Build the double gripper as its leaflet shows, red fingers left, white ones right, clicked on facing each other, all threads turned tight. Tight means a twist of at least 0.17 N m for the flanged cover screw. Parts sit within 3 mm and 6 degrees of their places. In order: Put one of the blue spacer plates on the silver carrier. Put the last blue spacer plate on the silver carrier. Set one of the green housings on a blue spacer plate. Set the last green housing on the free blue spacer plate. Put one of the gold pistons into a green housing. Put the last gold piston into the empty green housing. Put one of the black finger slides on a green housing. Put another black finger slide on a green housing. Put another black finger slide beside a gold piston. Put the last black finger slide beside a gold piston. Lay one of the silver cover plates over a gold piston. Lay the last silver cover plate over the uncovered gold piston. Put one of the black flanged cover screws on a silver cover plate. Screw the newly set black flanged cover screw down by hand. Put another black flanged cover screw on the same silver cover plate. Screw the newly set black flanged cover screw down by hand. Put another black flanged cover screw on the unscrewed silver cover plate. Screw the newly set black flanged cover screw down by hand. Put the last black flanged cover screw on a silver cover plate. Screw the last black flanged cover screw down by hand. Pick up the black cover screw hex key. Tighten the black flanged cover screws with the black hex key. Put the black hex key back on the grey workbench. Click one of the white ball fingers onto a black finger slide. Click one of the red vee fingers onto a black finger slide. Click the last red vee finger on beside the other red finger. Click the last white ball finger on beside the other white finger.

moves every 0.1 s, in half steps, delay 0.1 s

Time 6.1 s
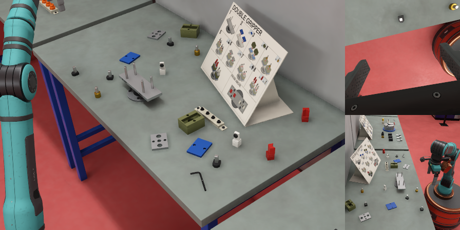C539 R370701682500600500557500418110

B527544521
B531551524
B533557526
B535559528
B534558528
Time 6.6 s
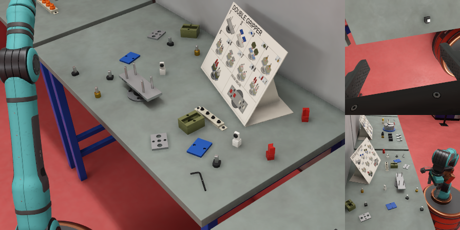C539 R358701709500600500563500422110

B532554526
B528548522
B523538518
B517527513
B510515508
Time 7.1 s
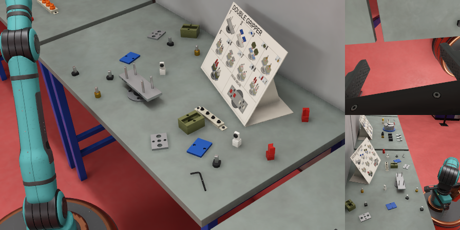C539 R341701740501600500569499428110

hold
hold
hold
hold
hold
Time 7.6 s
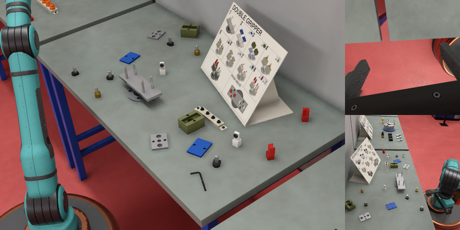C539 R338701744500600500570500429110

hold
hold
R518506473500510500466
R539516449500522500500
R571526412500536500500
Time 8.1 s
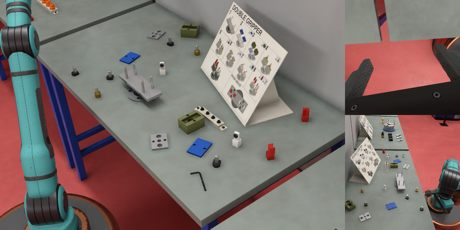C539 R339702743501600499568499427087

R590532388501548501500
R603540373502554501500
R607542365501558498500
R608544364501558498500
R606544365501558498500
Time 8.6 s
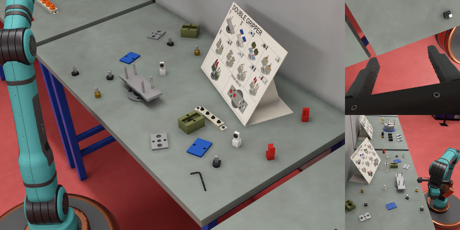C539 R358710721500600500540500408076

R608544366500558500500
R609544366500558500500
R608544366500558500500
R608544365500558500500
R608544363500558498500
